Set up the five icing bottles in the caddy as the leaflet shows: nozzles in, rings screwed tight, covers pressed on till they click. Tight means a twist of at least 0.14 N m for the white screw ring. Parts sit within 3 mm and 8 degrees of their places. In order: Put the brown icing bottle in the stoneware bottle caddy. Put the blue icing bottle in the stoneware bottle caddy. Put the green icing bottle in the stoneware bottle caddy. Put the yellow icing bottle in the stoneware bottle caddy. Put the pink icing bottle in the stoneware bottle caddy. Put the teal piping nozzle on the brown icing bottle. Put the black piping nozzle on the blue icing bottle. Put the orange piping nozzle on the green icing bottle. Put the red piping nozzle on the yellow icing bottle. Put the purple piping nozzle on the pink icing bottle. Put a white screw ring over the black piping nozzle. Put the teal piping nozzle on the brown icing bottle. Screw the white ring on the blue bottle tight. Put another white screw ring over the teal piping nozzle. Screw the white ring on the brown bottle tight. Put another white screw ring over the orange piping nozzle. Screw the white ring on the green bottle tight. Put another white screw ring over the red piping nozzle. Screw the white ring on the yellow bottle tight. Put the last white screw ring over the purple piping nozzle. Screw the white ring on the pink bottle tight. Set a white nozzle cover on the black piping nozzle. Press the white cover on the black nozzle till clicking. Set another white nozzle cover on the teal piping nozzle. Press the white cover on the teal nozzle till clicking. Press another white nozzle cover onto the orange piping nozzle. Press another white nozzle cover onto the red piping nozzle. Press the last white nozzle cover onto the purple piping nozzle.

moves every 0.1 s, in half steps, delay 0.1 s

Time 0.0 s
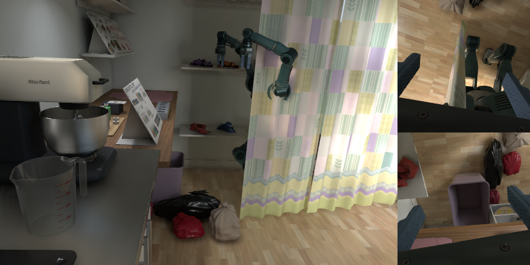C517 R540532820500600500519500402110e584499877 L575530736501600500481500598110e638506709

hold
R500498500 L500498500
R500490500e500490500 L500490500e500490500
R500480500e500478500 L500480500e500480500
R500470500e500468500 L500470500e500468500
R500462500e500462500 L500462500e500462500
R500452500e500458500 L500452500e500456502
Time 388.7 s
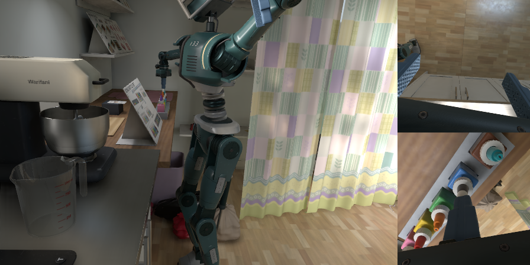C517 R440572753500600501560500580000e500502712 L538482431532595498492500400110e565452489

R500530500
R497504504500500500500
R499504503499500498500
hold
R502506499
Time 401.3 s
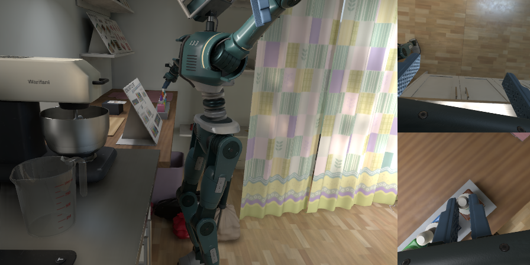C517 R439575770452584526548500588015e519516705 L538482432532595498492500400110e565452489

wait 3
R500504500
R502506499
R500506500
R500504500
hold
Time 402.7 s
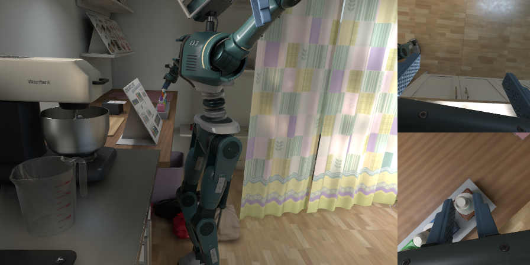C517 R439576771453584526548500588025e519517705 L538482432532595498492500400110e565452489

R499484498499500498500
R500472500496500493500
R500474500488500479500e467470518
R501484502481500465500e438462528
R498494501477500455500e411460533
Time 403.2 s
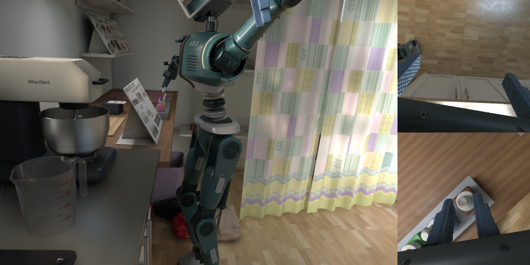C517 R439571770461590521548500588025e516513707 L538482432532595498492500400110e565452489

R501500502476500452500
R500504500478500457500
R500502500483500469500
R502502499488500479500
R503502501494500485500
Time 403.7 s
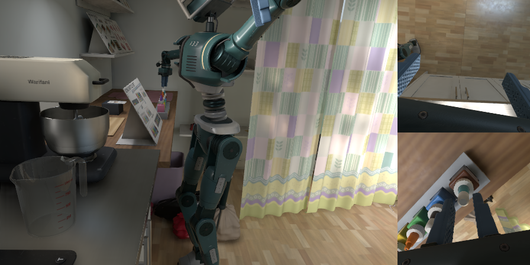C517 R439571770493600503548501588025e492506713 L538482432533595498493500400110e565453489

R501502502498500492500
hold
R500500500
R500500500500500500500
hold
hold
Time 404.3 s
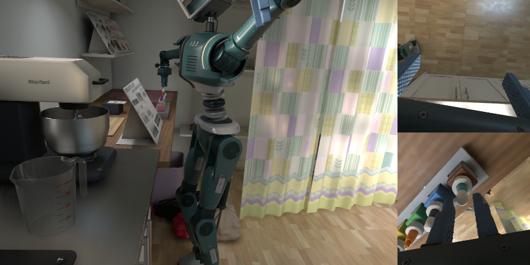C517 R439572771500600500548500587025e487505714 L538482432532595498492500400110e565453489

R500500500500500500475
hold
R499498498
hold
hold
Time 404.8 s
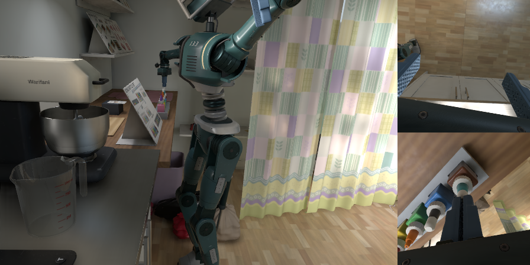C517 R439571770500600500548500587000e487505714 L538482432532595498492500400110e565453489

hold
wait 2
R500504500
R501508502
R501510502
R500514500
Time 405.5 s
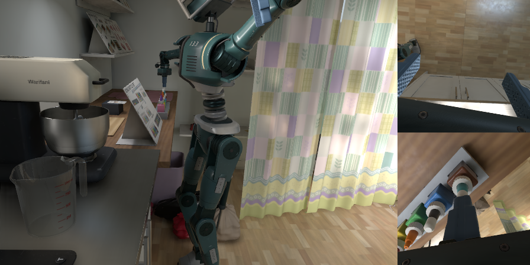C517 R439572770500600500549500587000e487506714 L538482432532595498492500400110e565453489

R500518500
R500522500
R501526502
R501530502
R497504504499500498500
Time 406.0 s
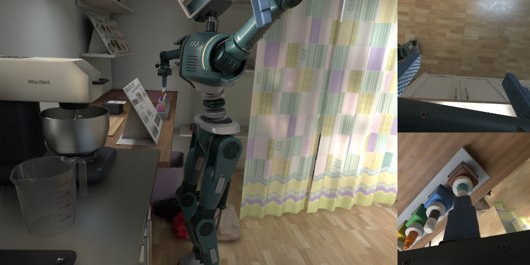C517 R439572770499600501549500587000e487506714 L538483431532595498492501400110e565453489

R499504503
R499506503
hold
hold
hold
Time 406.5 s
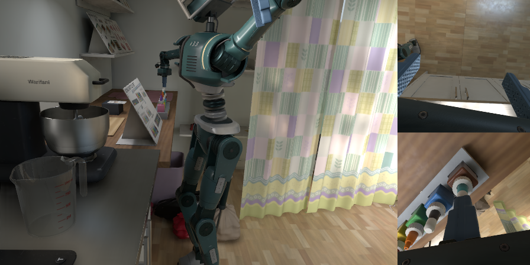C517 R439572770499600500549500587000e487505714 L538482431532595498493500400110e565453489

R502488499
R499474494
R486472471
R470482446501498502500
R457494423502494503500
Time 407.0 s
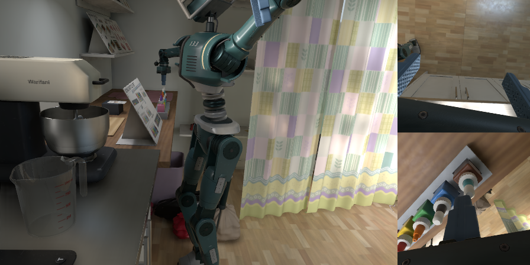C517 R437568767500600500549500587000e489503714 L538482432532595498492500400110e565453489

R449504409500494504500e524496498
R446510402499494503500e509500500
R444512403499494503500e500502500
R445514405499494503500
R445516405500494504530
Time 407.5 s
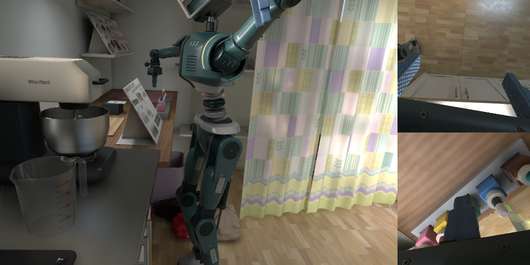C517 R423569743496600502544500590000e493502713 L538482432532595498492500400110e565452489

R448518403501494502500
R446516402501494502500
R445516405499494503500e460512502
R447518404500492504500
R447518404500492504500
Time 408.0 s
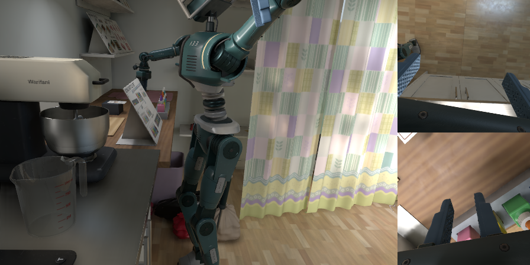C517 R409574718494600503539500592030e486502714 L538482432532595498492500400110e565452489

R447518404499494503500
R448518406499494503500
R448520406502494503500
R446520407502494503500
R445520405499494503500
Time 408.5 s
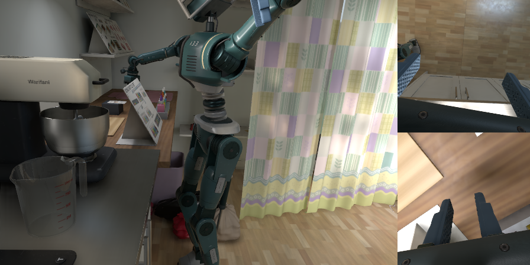C517 R394579693491600503533500594030e470504712 L538482432532595498492500400110e565452489

R445520405499494503500
R448520406500494504500
R448520406502494503500
R448520406502494503500
R447520404500494504500
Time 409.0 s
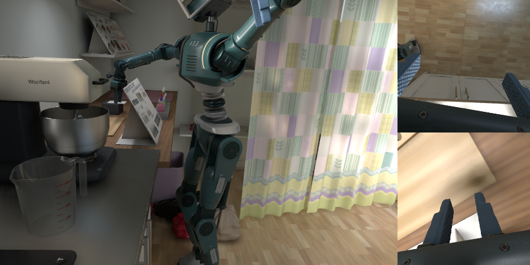C517 R380584668488599503528500596030e450509705 L538482432532595498492500400110e565452489

R445520405500494504500e423516444
R445520405499494503500
R446520407500494504500
R448522406500494504500
R446522407500494504500
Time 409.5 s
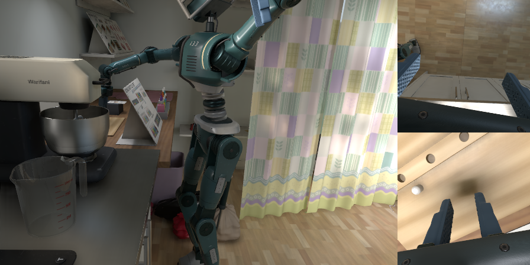C517 R365590643485599503523500597030e430514690 L538482432532595498492500400110e565453489

R445522405502492503500
R445522405502492503500
R447520404500494504500
R446520407500494504500
R447520408500494504500
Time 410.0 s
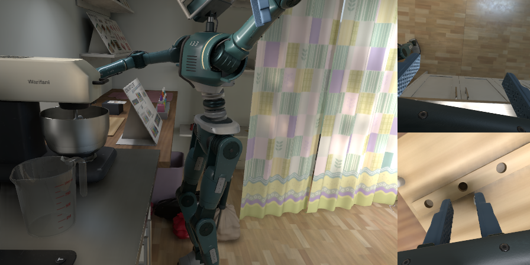C517 R350596618483598503517500599030e415520666 L538482432532595498492500400110e565453489

R449520412500494504500
R455518424500496504500
R463514438500496504500
R474510457
R484506475
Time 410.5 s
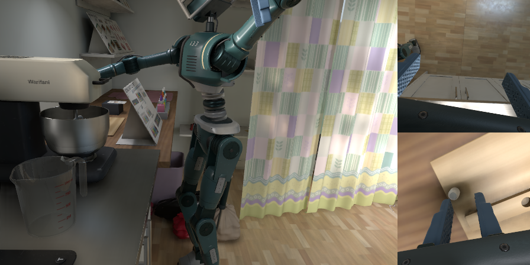C517 R339600598480598502512500599030e410526638 L538482432532595498492500400110e565453489

R491502489
hold
R498500501
hold
hold
Re497488499
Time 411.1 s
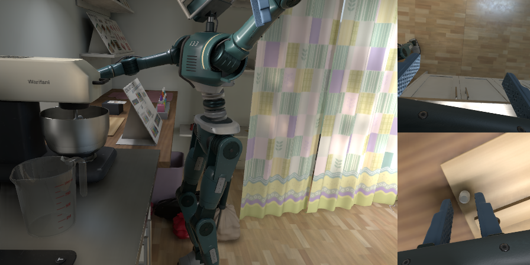C517 R337601595480598502512500599030e410527632 L538482432532595498492500400110e565453489

Re497478499
R500500500e495476496
Re496478493
Re498480492
R501500502e496482493
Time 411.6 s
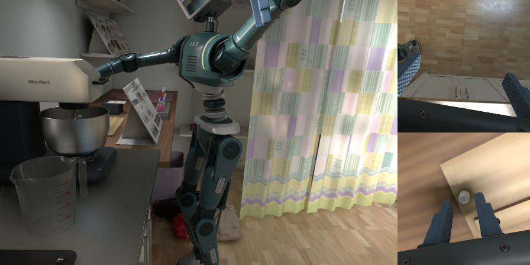C517 R337601595479598502512500599030e409522631 L538482432532595498492500400110e565453489

Re497480490
Re498478488
hold
hold
hold
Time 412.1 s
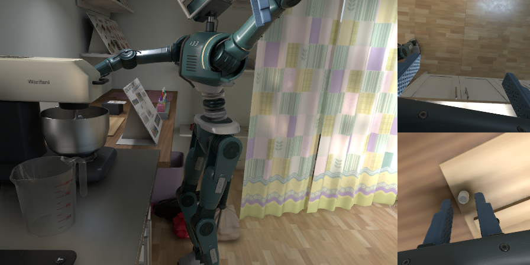C517 R337601595479598502512500599030e409517628 L538482432532595498492500400110e565452489

hold
R500518500
R497534499
R499538498
R499528498
R500516500
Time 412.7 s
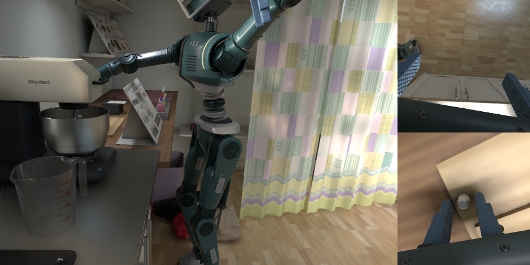C517 R337606595479598502512500599030e410523625 L538482432532595498492500400110e565452489

hold
hold
R499500498500500500477
hold
R500500500
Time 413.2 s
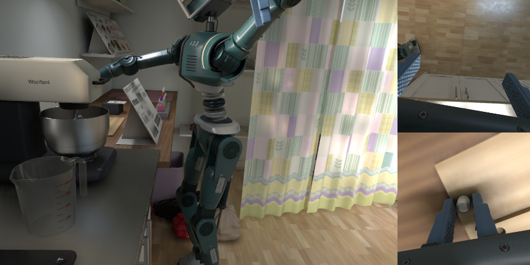C517 R337608595479598502512500599020e411525624 L538482432532595498492500400110e565452489

hold
hold
hold
R503486510
R507472526
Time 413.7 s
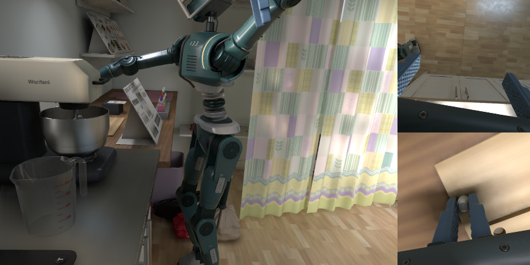C517 R337608595479598502512500599015e411525624 L538482432532595498492500400110e565452489

R516464553
R527464577
R534466591499500498500e503450620
R539468595e514464620
R541470598e522470614
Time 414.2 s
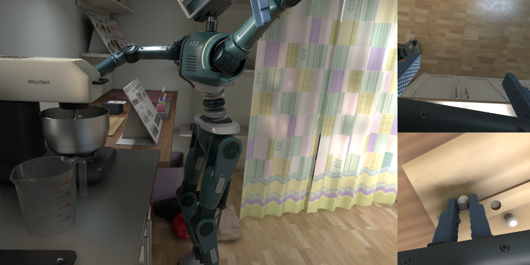C517 R343599613479598502512500599015e408511646 L538482432532595498493500400110e565452489

R540472597e533472605
R545474597e539488604
R545476597
R546476596
R548478595
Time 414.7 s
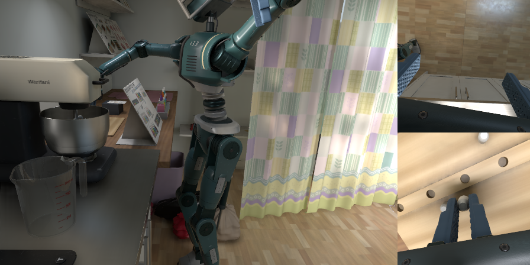C517 R355592638479598502512500599015e418505675 L538482432532595498493500400110e565452489

R551478593
R553478592
R554478589
R557480590
R558480589
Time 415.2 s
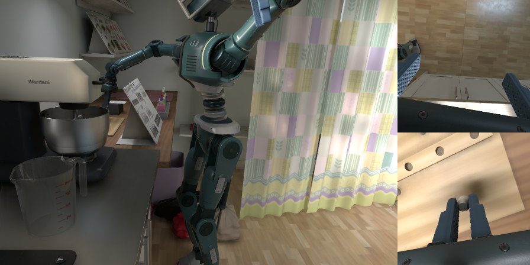C517 R369586662479598502512500599015e437504697 L538482432532595498493500400110e565453489

R560480588
R561480585
R563480584
R565482583
R567482584
